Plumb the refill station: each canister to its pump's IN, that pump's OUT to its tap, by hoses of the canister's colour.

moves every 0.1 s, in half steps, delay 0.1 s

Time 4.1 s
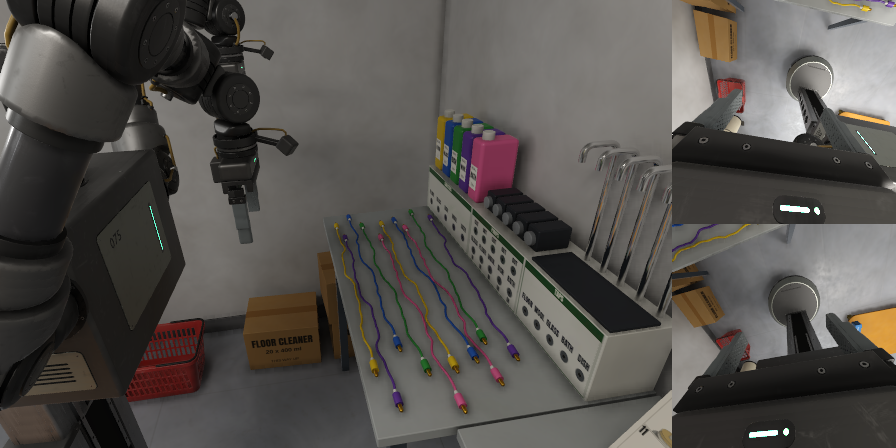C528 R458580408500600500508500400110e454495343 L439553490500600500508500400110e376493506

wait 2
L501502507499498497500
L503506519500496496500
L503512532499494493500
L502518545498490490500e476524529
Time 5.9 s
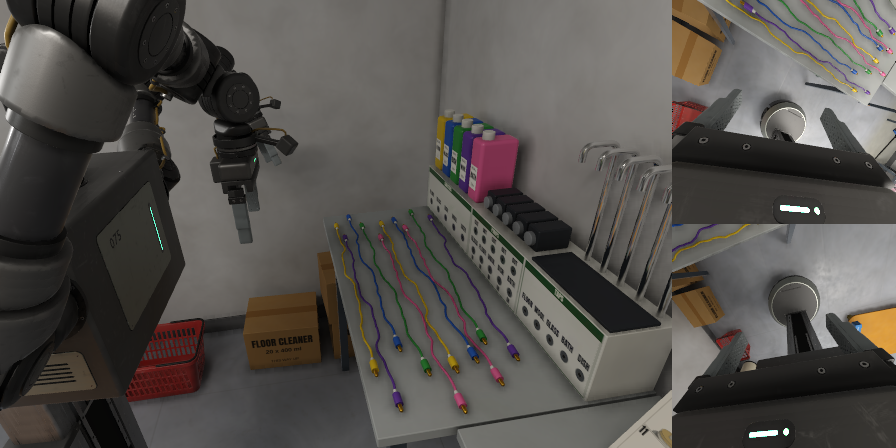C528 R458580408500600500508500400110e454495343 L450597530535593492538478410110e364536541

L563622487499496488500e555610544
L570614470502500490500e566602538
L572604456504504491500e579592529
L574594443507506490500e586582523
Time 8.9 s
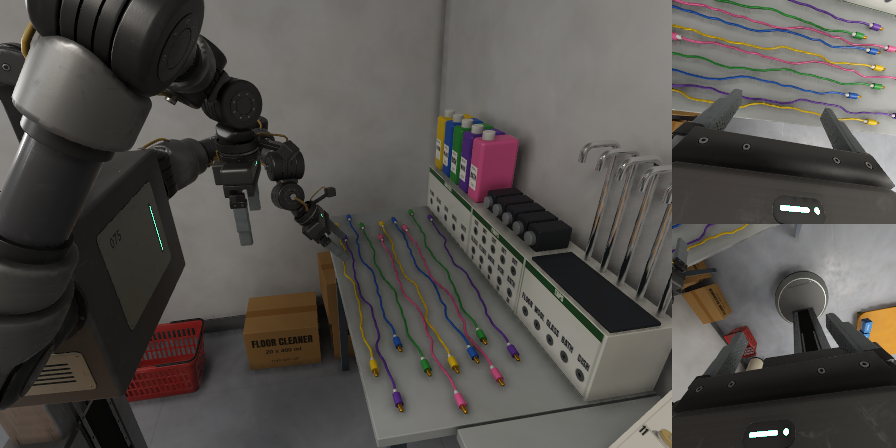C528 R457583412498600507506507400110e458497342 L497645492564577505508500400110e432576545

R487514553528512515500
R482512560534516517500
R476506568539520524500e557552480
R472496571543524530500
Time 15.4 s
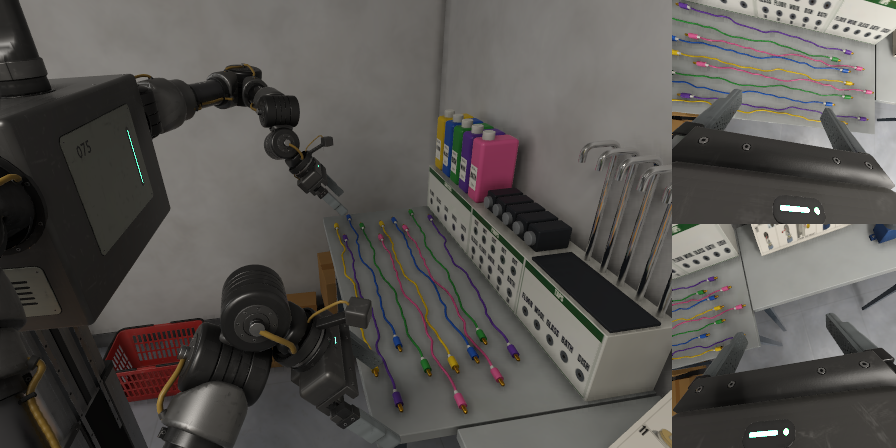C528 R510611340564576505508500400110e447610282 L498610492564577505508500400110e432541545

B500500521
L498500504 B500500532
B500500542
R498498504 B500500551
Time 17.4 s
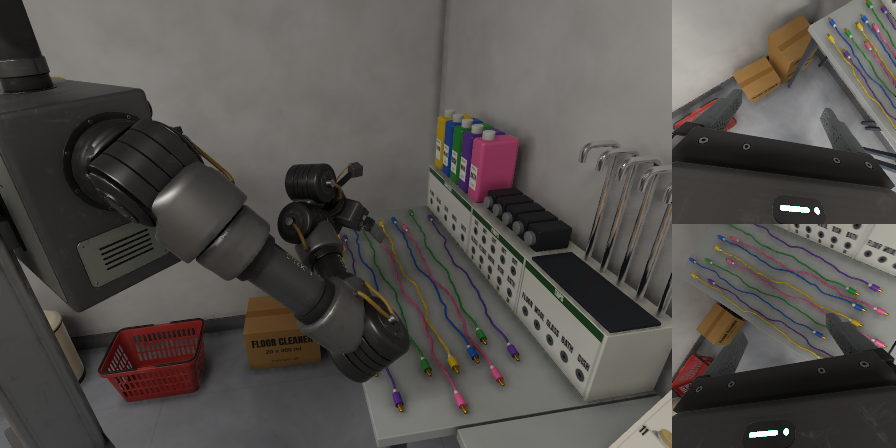C528 R506610453540576551579500439110e506610368 L385611546539577551579500439110e301541533

R503500497 L505498498
B506500500
B515500499
L503502503 B524500499
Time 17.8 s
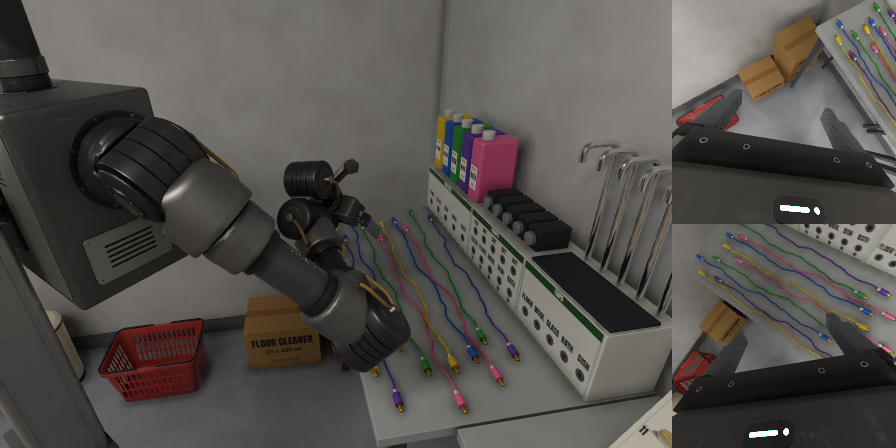C528 R504610456538576552581500441110e508610372 L381610546538576552581500441110e299541531

B532500500
R504504506 B540500500
B548500500
B554500500
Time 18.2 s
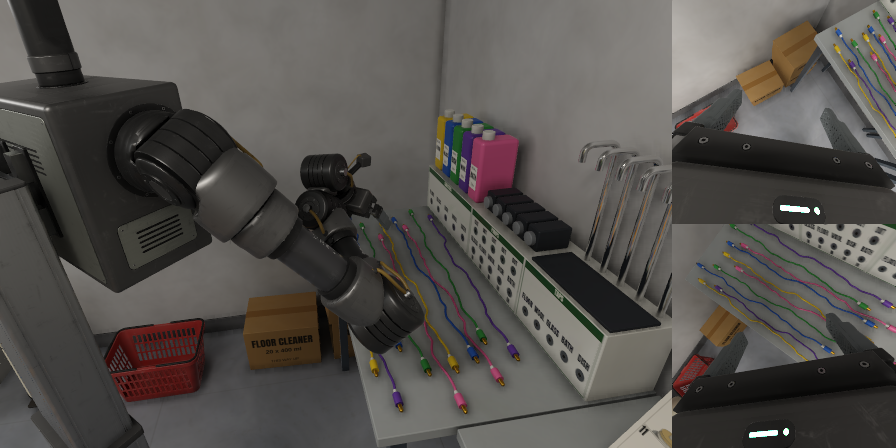C528 R513610468538576552581500441110e515610383 L389610557538577552581500441110e306541542

B559500500
B564500500
B568500501
B568500501
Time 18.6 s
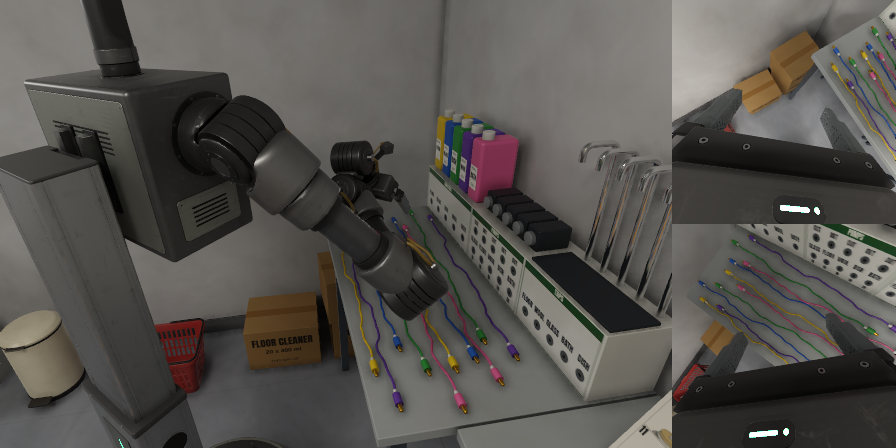C528 R527610488538576552581500441110e530610403 L404610577538576552581500441110e322541563

B570500501
B570500500
B568500500
B565500500
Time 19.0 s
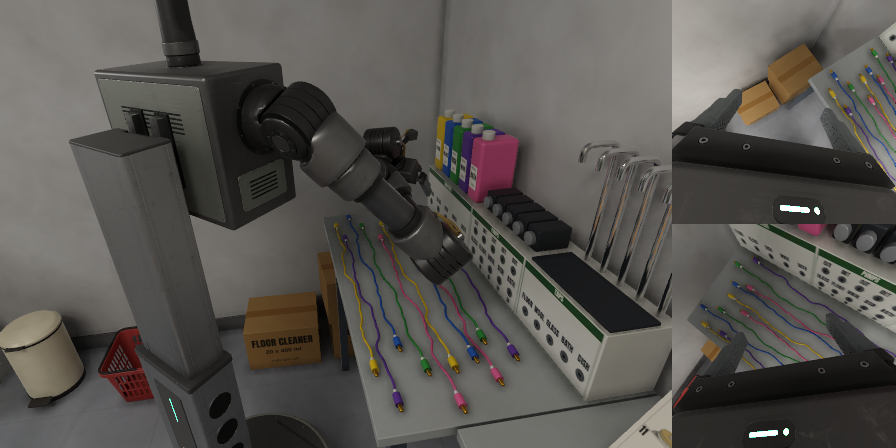C528 R545610513538576552581500441110e548610428 L422610602538577552581500441110e339541587

B561500501
B555500501
B549500501
B543500500
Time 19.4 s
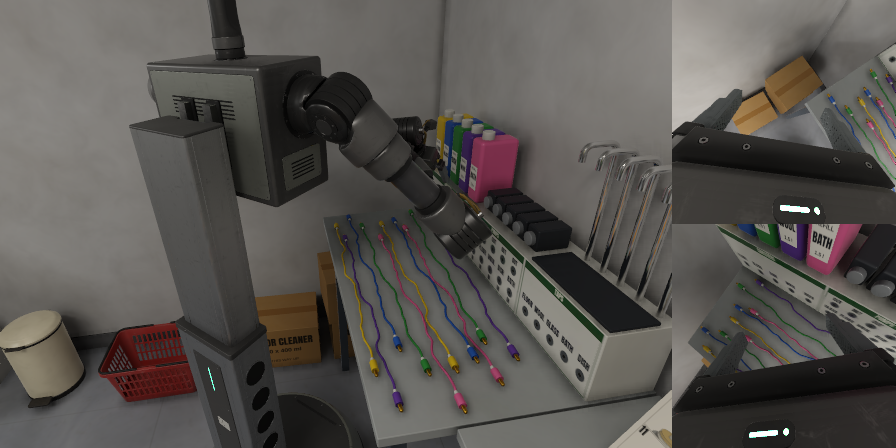C528 R561611535538577552581500442110e564610449 L438611624537577552581500441110e354541608

B534500500
B526500500
L497498497 B516500500
B508500500
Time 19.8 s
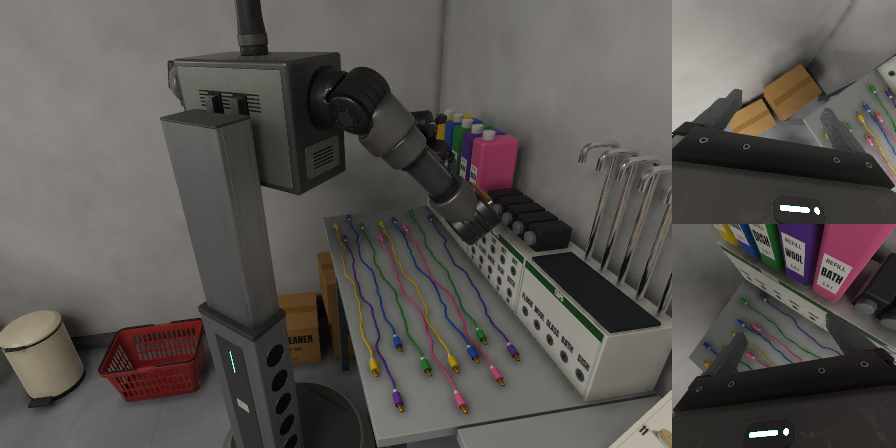C528 R570611548538577552581500442110e573610462 L447611637537577552581500441110e363541620

B502500495
B499500486
B499500473
L504500500 B500500461
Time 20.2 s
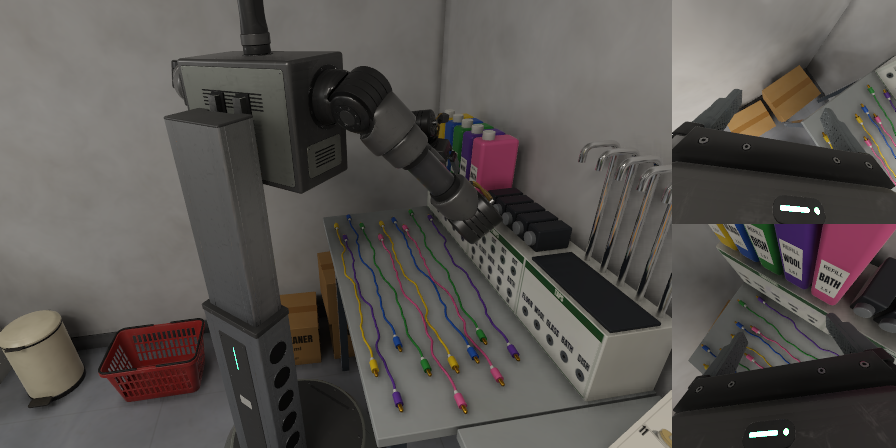C528 R571610546539576552580500440110e573610461 L449610638538577551580500440110e367541623

R507502499 L508500501 B500500451
B500500442
B500500435
L499498497 B500500429
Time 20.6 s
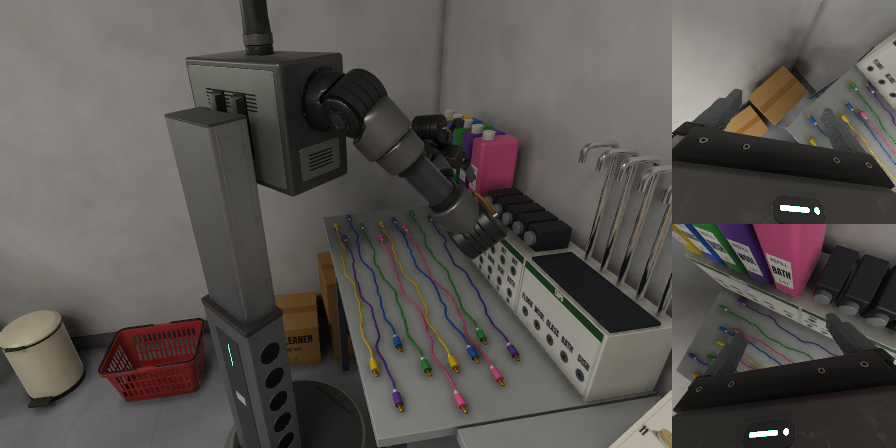C528 R580611528546577545571500430110e569610444 L472611636545577545571500429110e387541633

B500500424
R501500498 B500500424
L503500499 B500500422
B500500425
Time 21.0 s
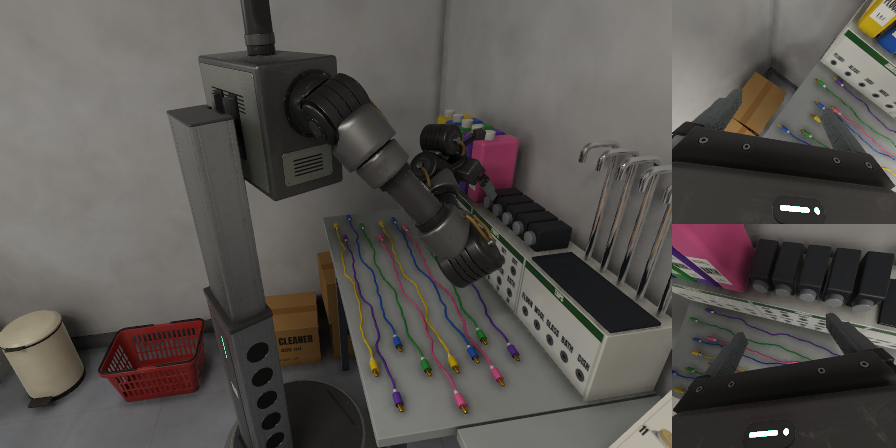C528 R586610497555576534553500416110e557610417 L505610627554577534553500415110e422541643

B500500429
B500500435
B500500442
L497500501 B500500450
